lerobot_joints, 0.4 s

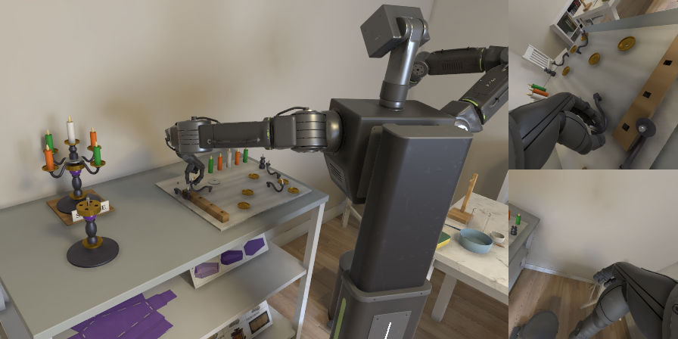R joints -9 128 15 119 99 -46 46, 482 -300 1184, 0 0 -100, 100 0 0, 81, tips 13 -10 103, 18 89 104, 3 90 105, -11 90 102, -24 88 86. L joints 64 64 -82 64 112 -62 -85, 511 449 874, 1 22 -97, -29 93 21, 15, tips 13 -25 104, 20 -52 105, 5 -53 105, -8 -34 52, -17 -33 47. Torso joints 769. Base. Camera -803 594 1543, 87 -25 -42, -24 -97 9
{"right_j1.pos": -9.1, "right_j2.pos": 128.0, "right_j3.pos": 15.3, "right_j4.pos": 118.7, "right_j5.pos": 98.7, "right_j6.pos": -46.5, "right_j7.pos": 45.9, "right_grip.pos": 100, "right_thumb_x.pos": 12.5, "right_thumb_y.pos": -10.4, "right_thumb_z.pos": 103.3, "right_index_x.pos": 17.7, "right_index_y.pos": 89.0, "right_index_z.pos": 104.3, "right_middle_x.pos": 3.3, "right_middle_y.pos": 89.6, "right_middle_z.pos": 105.3, "right_ring_x.pos": -10.5, "right_ring_y.pos": 89.9, "right_ring_z.pos": 102.2, "right_little_x.pos": -23.7, "right_little_y.pos": 87.8, "right_little_z.pos": 85.8, "left_j1.pos": 64.3, "left_j2.pos": 64.3, "left_j3.pos": -82.3, "left_j4.pos": 64.4, "left_j5.pos": 112.3, "left_j6.pos": -62.3, "left_j7.pos": -84.8, "left_grip.pos": 19, "left_thumb_x.pos": 12.8, "left_thumb_y.pos": -24.8, "left_thumb_z.pos": 104.2, "left_index_x.pos": 20.1, "left_index_y.pos": -52.3, "left_index_z.pos": 105.2, "left_middle_x.pos": 5.3, "left_middle_y.pos": -53.3, "left_middle_z.pos": 105.0, "left_ring_x.pos": -8.0, "left_ring_y.pos": -33.7, "left_ring_z.pos": 52.0, "left_little_x.pos": -17.2, "left_little_y.pos": -32.9, "left_little_z.pos": 47.1, "t1.pos": 769.1, "forward.pos": 0.0, "left.pos": 0.0, "turn_left.pos": 0.0}

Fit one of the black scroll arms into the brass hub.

{"right_j1.pos": -9.1, "right_j2.pos": 128.0, "right_j3.pos": 15.3, "right_j4.pos": 118.7, "right_j5.pos": 98.6, "right_j6.pos": -46.5, "right_j7.pos": 45.9, "right_grip.pos": 100, "right_thumb_x.pos": 12.5, "right_thumb_y.pos": -10.3, "right_thumb_z.pos": 103.3, "right_index_x.pos": 17.8, "right_index_y.pos": 89.0, "right_index_z.pos": 104.3, "right_middle_x.pos": 3.3, "right_middle_y.pos": 89.6, "right_middle_z.pos": 105.3, "right_ring_x.pos": -10.6, "right_ring_y.pos": 89.9, "right_ring_z.pos": 102.2, "right_little_x.pos": -23.7, "right_little_y.pos": 87.8, "right_little_z.pos": 85.8, "left_j1.pos": 64.9, "left_j2.pos": 64.8, "left_j3.pos": -82.1, "left_j4.pos": 65.3, "left_j5.pos": 112.0, "left_j6.pos": -62.9, "left_j7.pos": -84.0, "left_grip.pos": 1, "left_thumb_x.pos": 13.9, "left_thumb_y.pos": -35.1, "left_thumb_z.pos": 101.4, "left_index_x.pos": 19.0, "left_index_y.pos": -45.7, "left_index_z.pos": 103.3, "left_middle_x.pos": 5.2, "left_middle_y.pos": -47.6, "left_middle_z.pos": 103.1, "left_ring_x.pos": -8.0, "left_ring_y.pos": -33.6, "left_ring_z.pos": 49.0, "left_little_x.pos": -17.3, "left_little_y.pos": -33.4, "left_little_z.pos": 44.2, "t1.pos": 769.2, "forward.pos": -0.1, "left.pos": -0.3, "turn_left.pos": 0.0}
